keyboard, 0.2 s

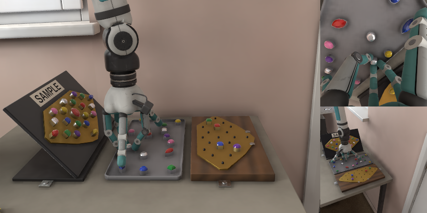R -92 340 754, 0 100 0, -94 0 34, 15, tips 0 -15 147, 110 -35 132, 9 12 148, -9 12 148, -113 -37 129. Base. Camera 1100, -2 31 95, 100 5 0

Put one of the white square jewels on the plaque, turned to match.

> r1 x15 thumb 0 6 -4 index -5 1 5 middle -2 -3 -3 ring 4 -5 -3 little 4 2 4
